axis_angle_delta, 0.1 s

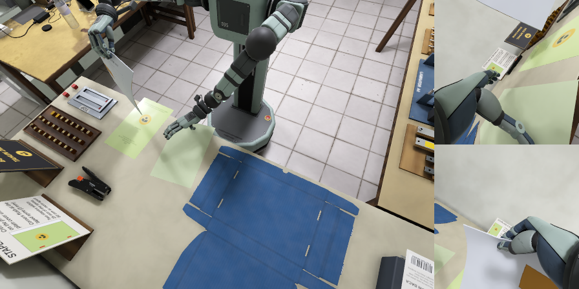R 569 -222 1153, 43 41 -81, 88 0 47, 0, tips 11 34 105, 16 45 106, 4 45 106, -10 45 101. L 583 -22 832, 45 -22 -86, -78 38 -50, 81, tips 13 31 88, 18 -110 90, 4 -111 91, -11 -111 88. Base. Camera 907 397 1606, -39 -28 -87, -48 87 -6

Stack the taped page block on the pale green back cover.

right position: 0.0 0.0 0.0; rotation: -0.99 0.03 0.12 0.1; thumb: 0.3 2.3 -1.0; index: 0.1 -1.4 -0.6; middle: 0.0 -0.8 -0.4; ring: 0.0 0.0 0.0
left position: 0.1 0.0 -0.1; rotation: -0.49 -0.86 -0.16 0.4; thumb: -0.1 0.1 0.0; middle: 0.0 0.0 0.0; ring: 0.0 0.0 0.0
base: 0.0 0.0 0.0
